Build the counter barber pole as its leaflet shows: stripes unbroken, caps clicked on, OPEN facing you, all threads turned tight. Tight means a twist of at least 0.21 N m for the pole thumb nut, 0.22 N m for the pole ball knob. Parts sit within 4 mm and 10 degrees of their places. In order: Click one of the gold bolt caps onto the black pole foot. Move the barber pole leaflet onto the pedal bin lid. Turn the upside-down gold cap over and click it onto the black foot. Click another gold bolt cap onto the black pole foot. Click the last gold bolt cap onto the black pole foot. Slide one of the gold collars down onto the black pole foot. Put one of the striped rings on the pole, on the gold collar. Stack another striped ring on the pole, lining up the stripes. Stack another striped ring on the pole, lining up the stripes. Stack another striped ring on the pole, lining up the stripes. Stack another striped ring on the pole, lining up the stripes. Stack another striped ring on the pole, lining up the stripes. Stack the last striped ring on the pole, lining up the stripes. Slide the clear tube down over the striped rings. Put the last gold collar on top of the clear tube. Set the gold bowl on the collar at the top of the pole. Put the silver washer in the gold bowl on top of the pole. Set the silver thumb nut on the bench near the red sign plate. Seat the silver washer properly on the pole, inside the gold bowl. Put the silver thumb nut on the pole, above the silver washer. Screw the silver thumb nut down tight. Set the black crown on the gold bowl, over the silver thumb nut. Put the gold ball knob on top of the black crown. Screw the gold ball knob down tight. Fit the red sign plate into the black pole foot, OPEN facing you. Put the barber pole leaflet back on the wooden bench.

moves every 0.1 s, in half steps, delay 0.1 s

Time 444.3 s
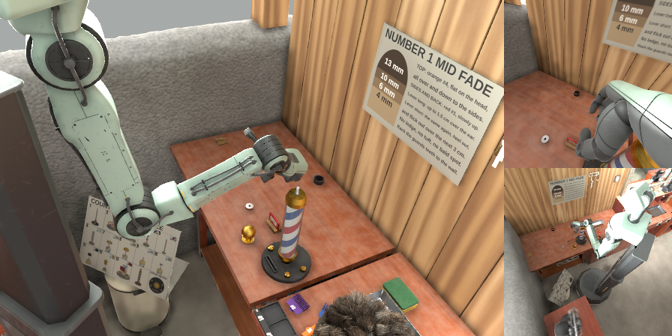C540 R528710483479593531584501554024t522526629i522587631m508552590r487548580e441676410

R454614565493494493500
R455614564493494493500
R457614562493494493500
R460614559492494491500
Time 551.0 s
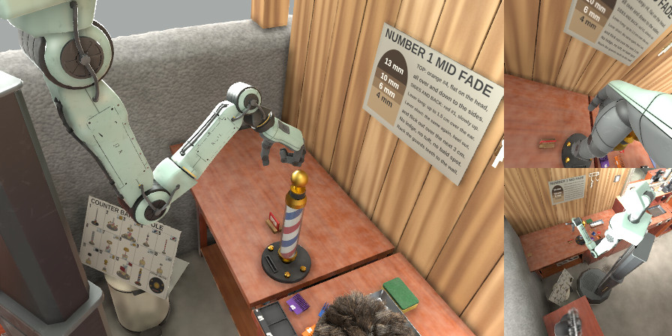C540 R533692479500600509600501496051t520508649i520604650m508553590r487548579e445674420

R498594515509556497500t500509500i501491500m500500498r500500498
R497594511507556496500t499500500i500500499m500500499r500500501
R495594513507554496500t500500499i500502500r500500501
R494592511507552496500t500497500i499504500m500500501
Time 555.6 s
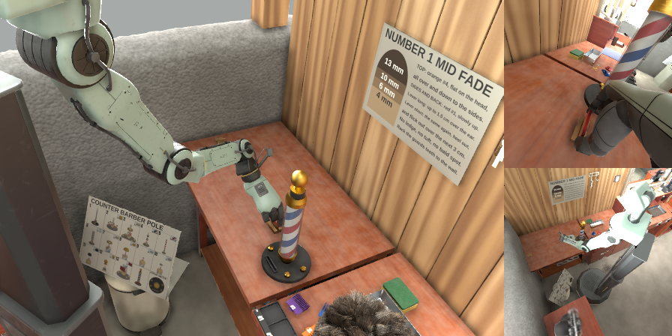C540 R533756488523597512547500412036t519518649i520592650m508553578r487549570e456665443

R499488499
hold
Rr500502499
hold
R499498499
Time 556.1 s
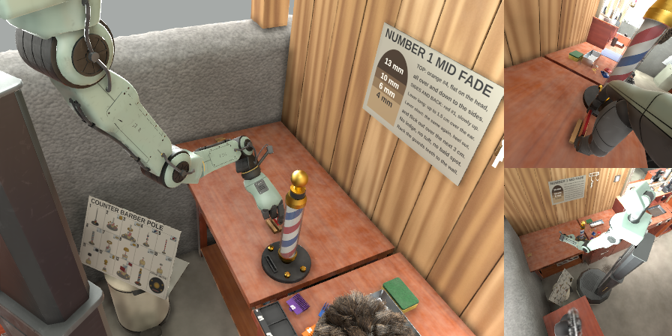C540 R532755488523597512547500412036t520518648i520592650m509554576r487551568e456666442

R492496491
R481494480
R469492464500502500500
R459488448500506500500
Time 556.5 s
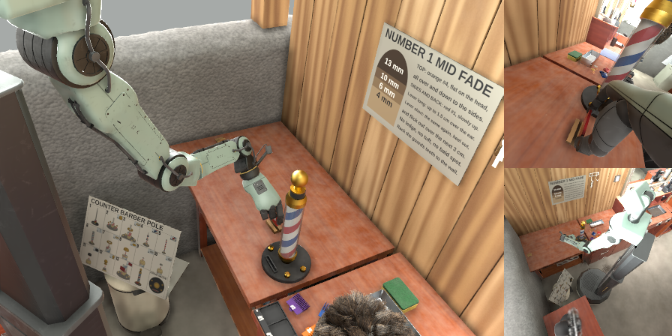C540 R531754486523597512547500411036t520518648i520592650m509554576r487552567e453668439

R454482428499508499500
R458476411499510499500
R481474395500514500500
R508476388500516500500
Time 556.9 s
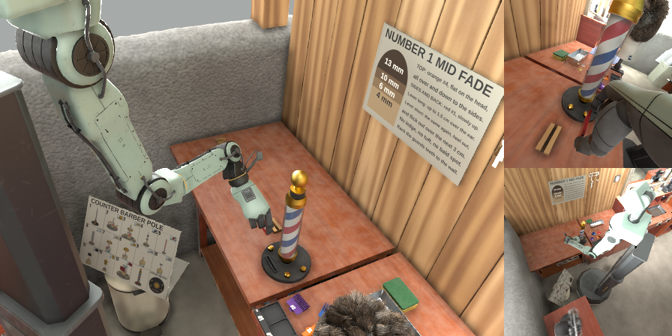C540 R521749468524597511540500409036t520518648i520592650m509554576r487552567e440675419

R528484395499506499500
R540496411499494499500
R533518439499490499500
R522538468499490499500
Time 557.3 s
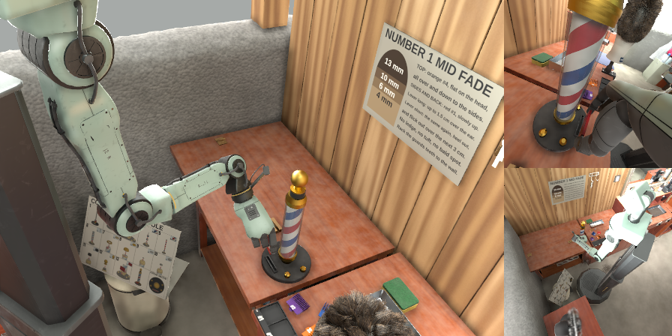C540 R526746449524597511538501408036t520518648i520592650m509554576r487552567e435676411

R512538489
R503528497499498499500
R501514499
hold
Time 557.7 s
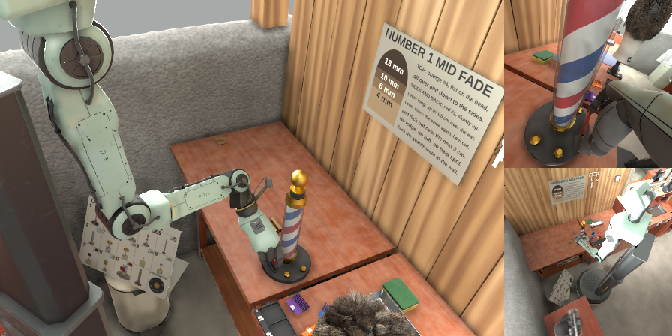C540 R529753444523597511543500409036t520518648i520592650m509554576r487552567e435676410

hold
hold
R499506501
R499514501
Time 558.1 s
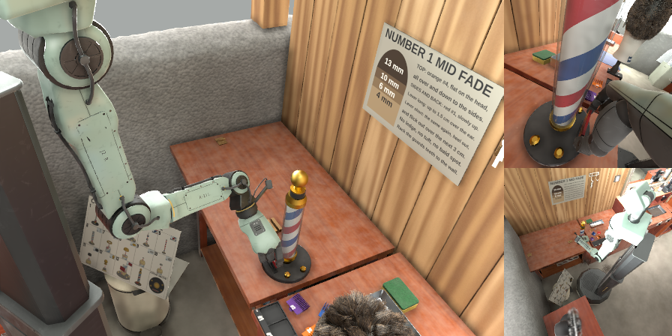C540 R529754444524596511543500409036t520518648i520592650m509554576r487552567e435676410

R499514501
R497512500
R499510499
R500506500
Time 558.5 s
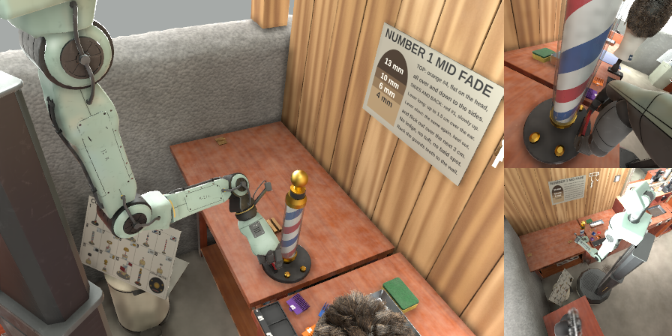C540 R528757444524596511543500409036t520518648i520592650m509554576r487552567e436676411

R500504500
R500502500
hold
hold
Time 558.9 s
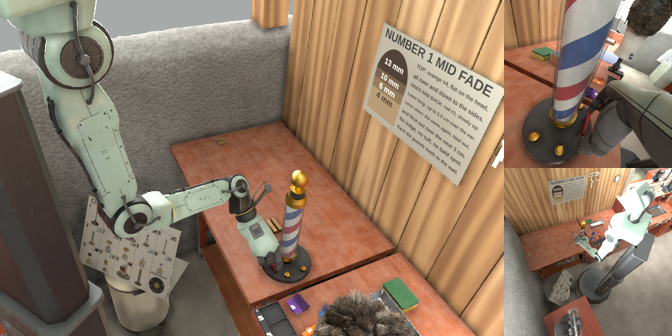C540 R529758444524596511543500409036t520518648i520592650m509554576r487552567e436676411

R500506500
R500512500497502500500
hold
hold
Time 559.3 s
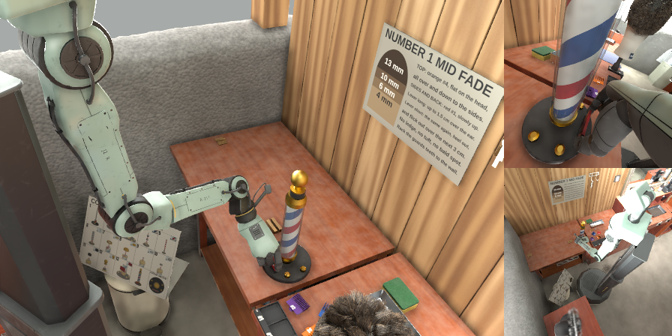C540 R529759444524597510542499409036t520518648i520592650m509554576r487552567e437676412

hold
R500500500
Rt501506500i500494500
Rt500502500i500498500
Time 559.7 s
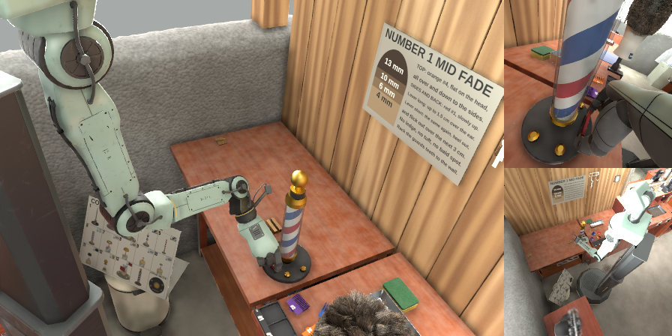C540 R529760444524597510542499409036t520518648i520592650m509554576r487552567e437676412

Rt500499500i501500500
Ri501501500
Rt500499500i500501500
Rt500499500
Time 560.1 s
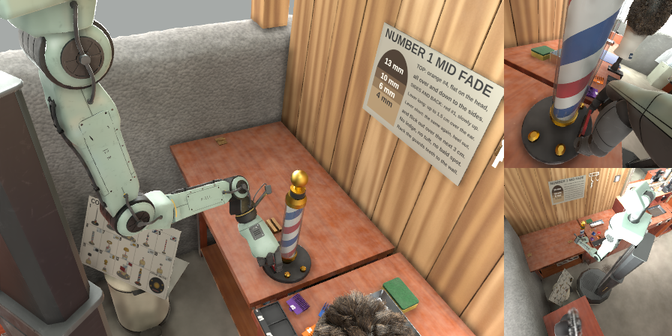C540 R529760444524597510542499409038t520516648i520594650m509554576r487552567e437676412

Rt500497500i500503500
Rt500494500i500507500m500499504r500498503
Rt500496500m500499508r500497507
Rm499498509r500497508
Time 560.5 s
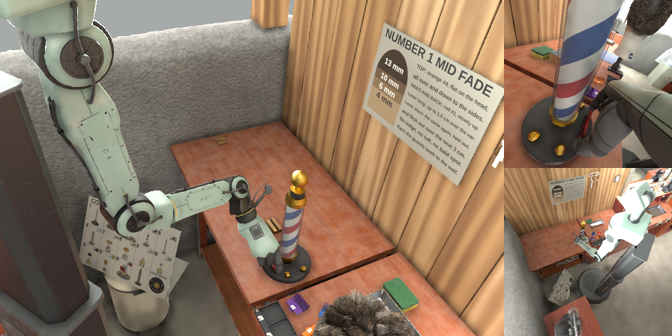C540 R529760444524597510542499409043t520513649i520597650m509554577r487552568e437676412

R497500500m499500507r500499507
R490498495m499500505r500500505
R479494489r500500503
R462490483m500500502
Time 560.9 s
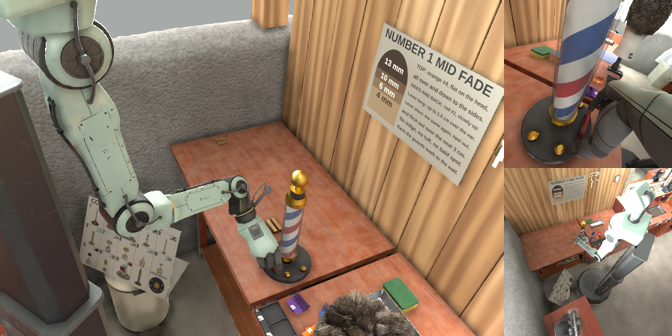C540 R527759444524597510542499409046t520511649i520601650m508552588r487549578e435676410

R453486479r500500501
R451486477
R455488479
R467494485
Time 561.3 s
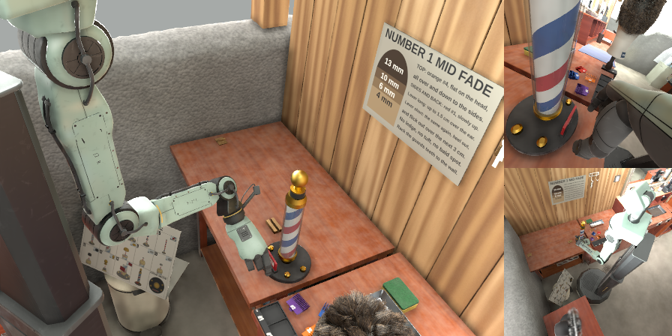C540 R517756439524597510542499409046t520511649i520601650m508552589r487549579e426677402

R479496489
R490498495
hold
hold
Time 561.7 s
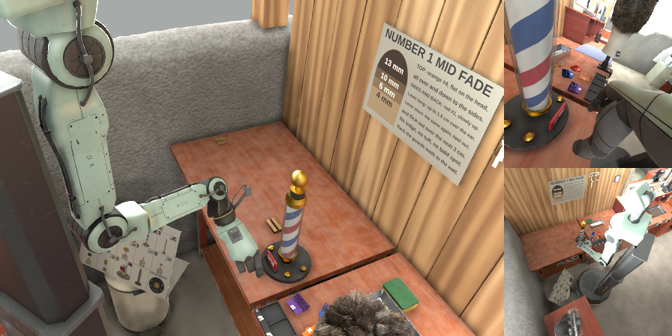C540 R513755437524597510542499409046t520511649i520601650m508552589r487549579e424676400

hold
Rt500497501i501504501m500500505
Rt500490501i504512501m499502524
Rt500483500i506517500m499526549
Rt500481498i508514499m500564551
Rt500486498i507512498m501561532
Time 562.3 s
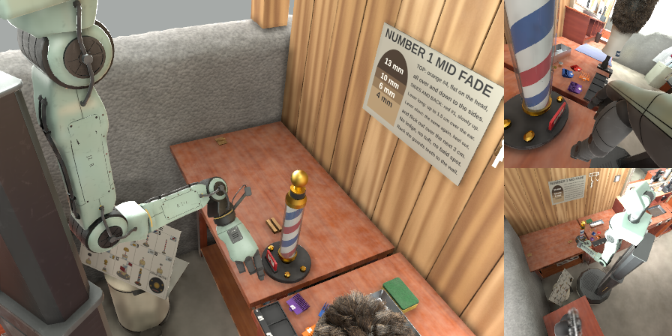C540 R513755437524597510542499409075t520497649i525616651m506566631r487549579e424676400

Rm501536509
Rm501519500
hold
R499500501t500502501i500496501m501497500
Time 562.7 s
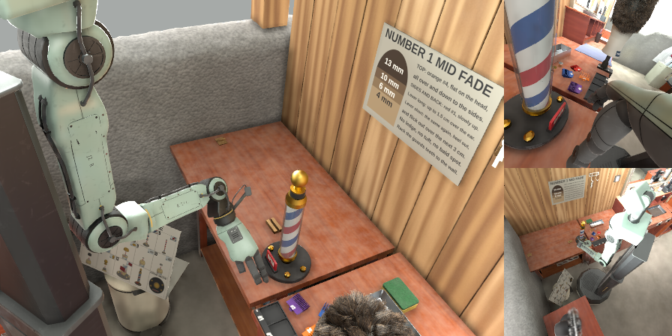C540 R513755437524597510542499409115t520487647i530625649m508619650r487549579e424676400

R491500514503496500500t500505502i500492501m500489500
R481500526504492502500t500508501i500490500m500489499
R469500543506486503500t500510501i501490500m500491500
R457500559507480504500t500510500i501490500m500491500
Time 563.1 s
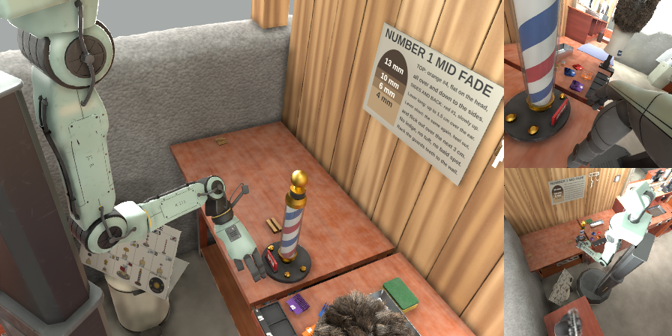C540 R510755441523597513546501411101t520494649i530615650m508613650r487549580e423676399

R442500576507472504500t500510500i500490500m500490500
R430502590510464507500t500510500i500490500m500490500
R420504596510458510500t500511500i500490500m500495500
R415504596510452510500t500510500i500495500m500495500
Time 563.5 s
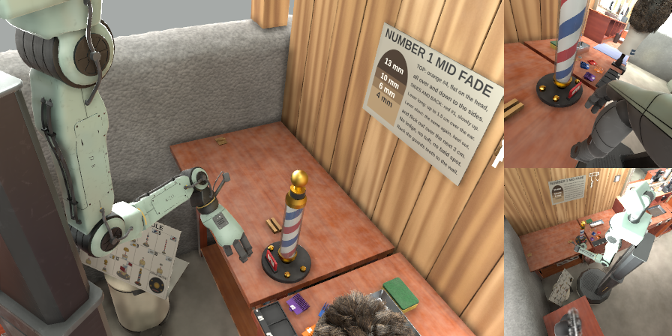C540 R496756459515596522565507424075t520507649i531602650m508600650r487549580e424676395

R409504596509448513500t500508500i500495500m500496500
R408506594511444515500t500501500i500498500r500500499
R406506590509440516500i500499500m500499500r500499500
R404506584507436516500t500502500i500499500
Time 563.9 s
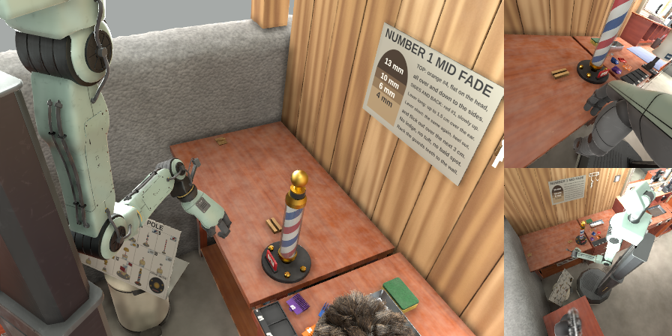C540 R478757478499596529585516451062t520515649i531596650m508596650r487549579e426676394

R407506579507436516500i500498500m500498500
R410508573504438516500t500501500i500499500m500499500
R405508575501434516500t499501500m500501500
R400510580499430517500m500501500
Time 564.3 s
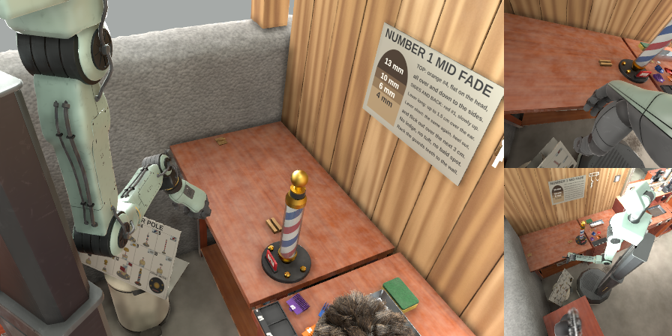C540 R457758496476594526596526495059t520516649i531595650m508595650r487548580e428676396

R395514581499430517500
R394516580497430517500
R394516577495430515500
R395516576494432514500
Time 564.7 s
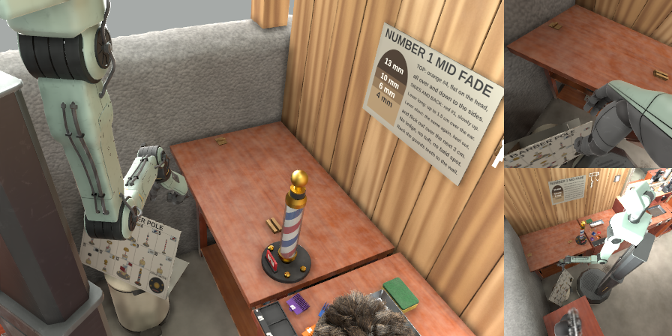C540 R430762514456590502579538548060t519517649i531595650m508596650r487548580e429676414

R404518567491436511500
R416516559493444510500
R430512548496456507500
R445510535497466506500
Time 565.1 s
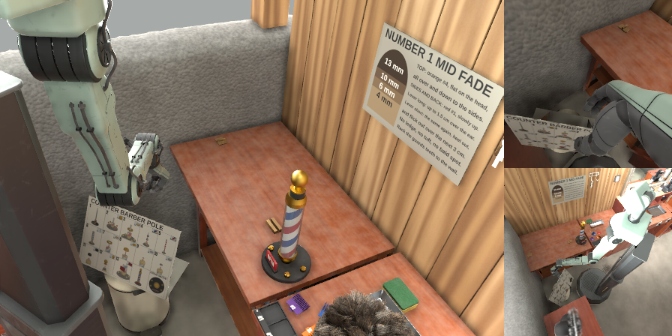C540 R409766526454585475548547574060t519517649i531595650m508596650r487548580e428672437

R461508523497476503500
R478504515499486501500
R491500508
R497500503501498501500
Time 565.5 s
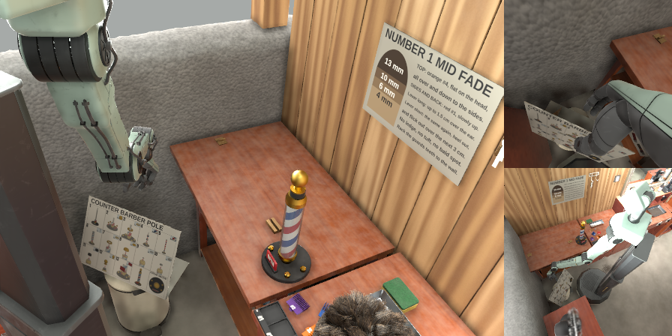C540 R402767530457584466535550580060t519517649i531595650m508596650r487548580e426668446

hold
R501500499500500500500
hold
R500508500e500508500
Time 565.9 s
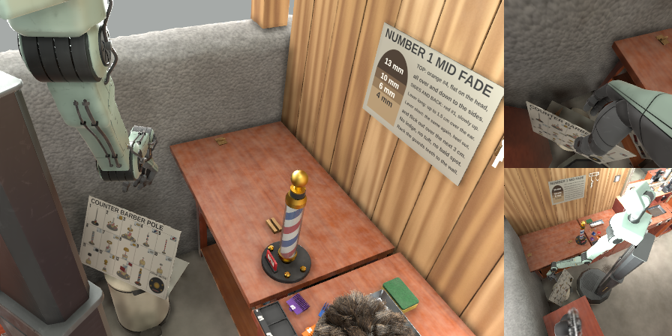C540 R402767531457584466534550580060t519517649i531595650m508596650r487548580e426668446

R500524500e499524501
R500538500e500536503
R501548501e500538506
R501550501e500538508
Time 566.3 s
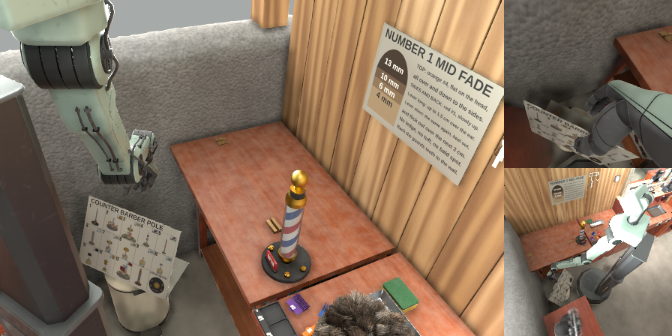C540 R402774531457584466534550580060t519517649i531595650m508596650r487548580e426674447

R500542500e500540503
R499536501e499540499
R499538499e499540499
R500538500e500540500
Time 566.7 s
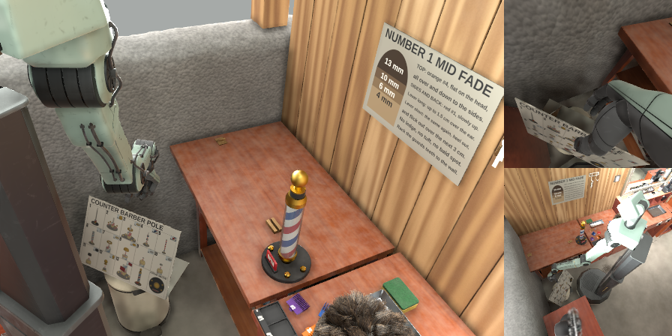C540 R402782531457584466534550580060t519517649i531595650m508596650r487548580e426681447

R500534500e502542496
R500520500e500538492
Re500520494
hold
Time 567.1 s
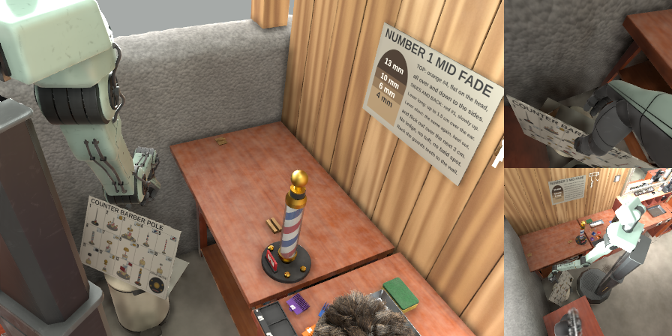C540 R402789531457584466534549580060t519517649i531595650m508596650r487548580e426690446

hold
hold
hold
R499514493
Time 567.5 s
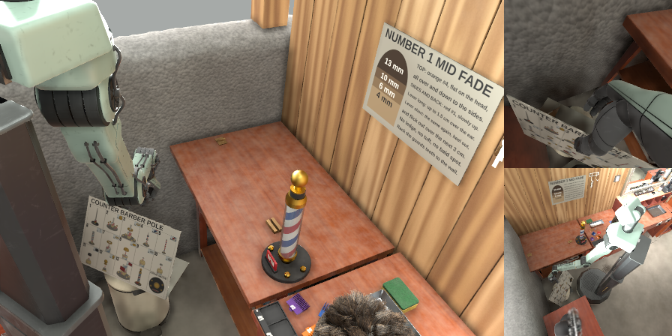C540 R402789531457584466534550580060t519517649i531595650m508596650r487548580e426690446

R493530484
R491540478500498500500
R492542477
R492536480
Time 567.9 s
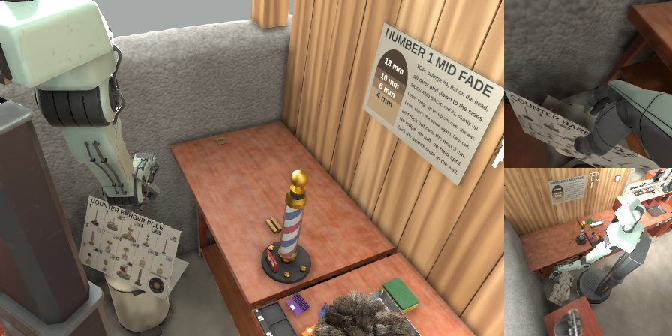C540 R400796527458584466533550580060t519517649i531595650m508596650r487548580e425690447

R493526484500500500500
R496514493
hold
hold
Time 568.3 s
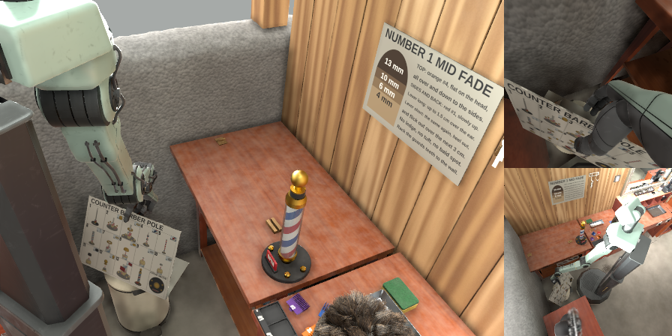C540 R399801524458584465533550580060t519517649i531595650m508596650r487548580e425689448

Rt500502500i500498500m500498500
R501500499t500505500i500495500m500495500
Ri500495500m500495500
Rt500505500i500495500m500495500
Rt500504500i500495500m500495500
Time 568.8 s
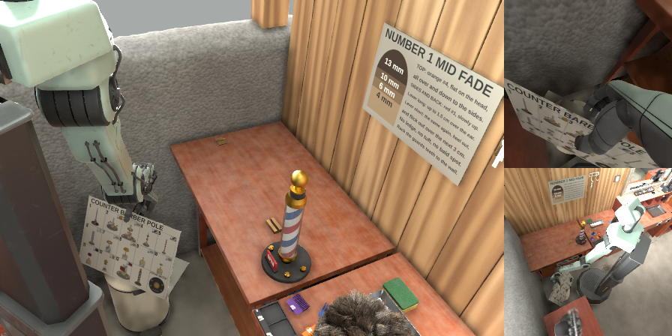C540 R399801524458584465533550580051t519521649i531590650m508591650r487548580e425690447

Rt500505500i500495500m500495500
Rt500505500i500495500m500495500
Rt500505500i500495500m500495500
Rt500505500i500495500m500495500
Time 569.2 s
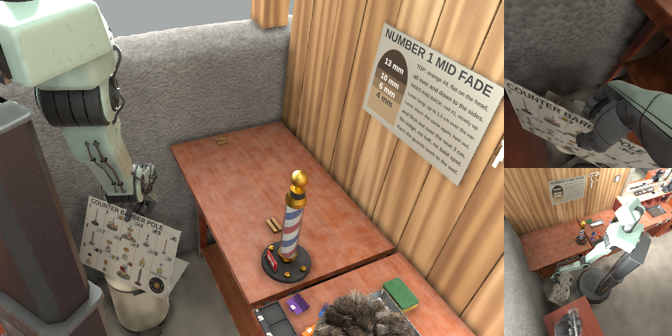C540 R399801524458584465533550580040t519526649i531585650m508585650r487548580e425690447

Rt500505500i500495500m500495500
Rt500506500i500494500m500495500
Rt500506500i500494500m500495500
Rt500506500i500494500m500495500
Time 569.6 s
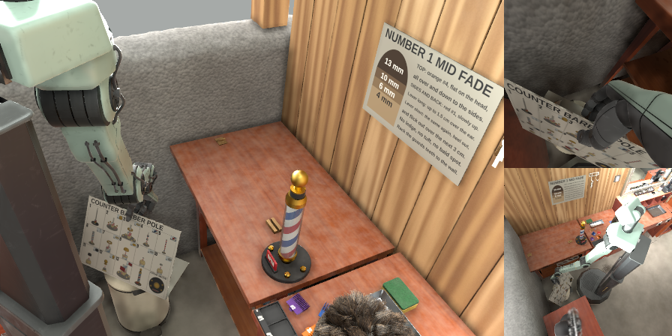C540 R399801524458584465533550580025t520533649i531577650m508578650r487548580e425690447

Rt500506500i500494500m500495500
Rt500506500i500494500m500495500
Rt500506500i500494500m500495500
Rt500506500i500494500m500495500
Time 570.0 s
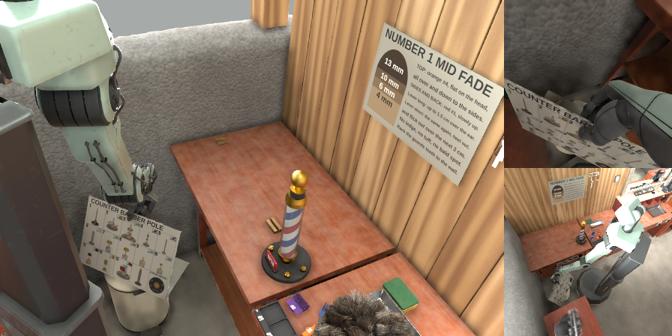C540 R399801524458584465533550580011t520540649i531569650m508572650r487548580e425690447

Rt500506500i500494500m500495500
Rt500506500i500495500m500495500
Rt500502499i500498499m500495499
Rt500507498i499496499m500498499
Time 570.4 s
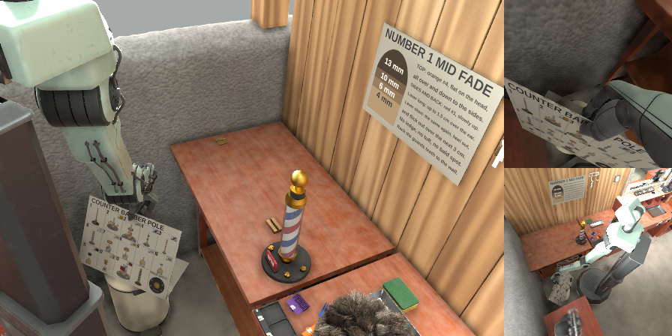C540 R399801524458584465533550580001t520545650i531564651m508566650r487548580e425690447

Rt501515494i498492497m500496497r500501497
Rt502523491i497488495m499492495r500500496
Rt503524490i497487494m499491495
Rr500500497
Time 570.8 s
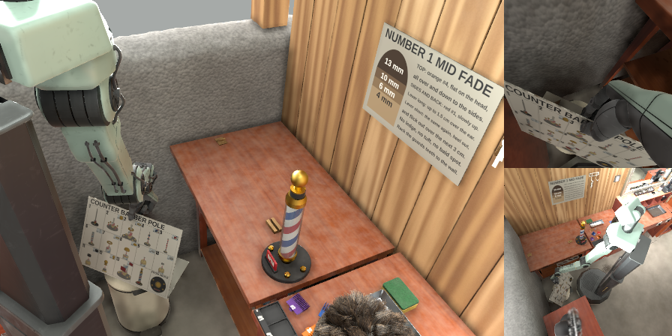C540 R399801524458584465533550580000t519547649i531563650m508565649r487548576e425690447

Rt503523491r500500497
R500498500r500500497
R496494493504500499500r500501497
R492490483507500496500r500501497
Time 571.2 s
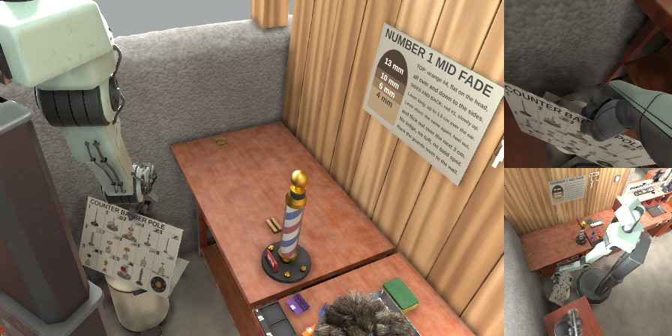C540 R399801524458584467533549581000t519548649i532563650m508565649r487549572e425691445

R490486474510500496500
R490484474510500496500r500501497
R491484473510500496500
R488484473511500498500
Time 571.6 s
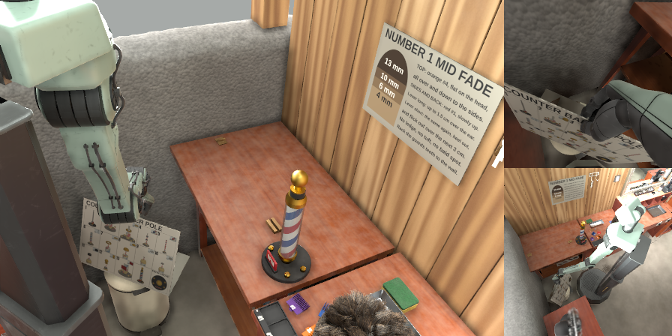C540 R397798518462588473535541584000t519547649i532563650m508565649r487550569e425695431

R486484467513500496500i496488495r500502499
R483484461514500495500
R484486460514500495500
R486484461514500495500
